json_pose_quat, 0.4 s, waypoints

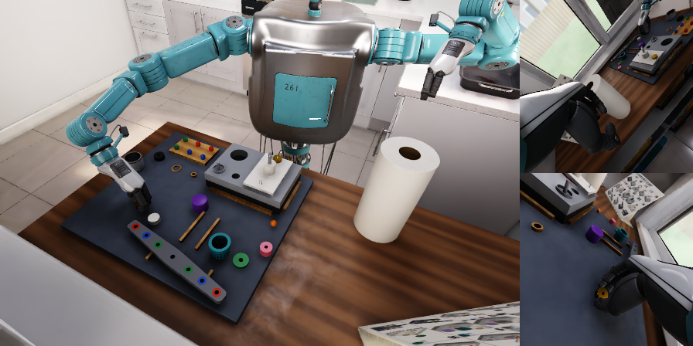R 578 -409 32, 0 0 -100, 51 86 0, 19, tips 15 30 124, 24 63 125, 6 64 125. L 330 298 280, 0 0 -100, -87 50 1, 12, tips 17 -27 106, 18 -66 108, 7 -43 74. Base. Camera 1066 -28 650, -72 -9 -68, -14 99 2
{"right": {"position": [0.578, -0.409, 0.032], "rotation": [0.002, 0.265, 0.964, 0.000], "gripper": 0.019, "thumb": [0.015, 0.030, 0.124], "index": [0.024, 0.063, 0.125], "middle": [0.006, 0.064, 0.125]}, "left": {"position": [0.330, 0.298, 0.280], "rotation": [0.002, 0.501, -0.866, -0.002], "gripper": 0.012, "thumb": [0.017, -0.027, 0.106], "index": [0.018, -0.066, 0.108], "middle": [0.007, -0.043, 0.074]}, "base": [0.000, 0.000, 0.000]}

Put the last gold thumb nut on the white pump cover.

{"right": {"position": [0.573, -0.384, 0.059], "rotation": [0.002, 0.237, 0.972, 0.000], "gripper": 0.004, "thumb": [0.016, 0.041, 0.121], "index": [0.023, 0.057, 0.124], "middle": [0.006, 0.058, 0.123]}, "left": {"gripper": 0.013, "thumb": [0.017, -0.027, 0.107], "middle": [0.007, -0.044, 0.074]}}
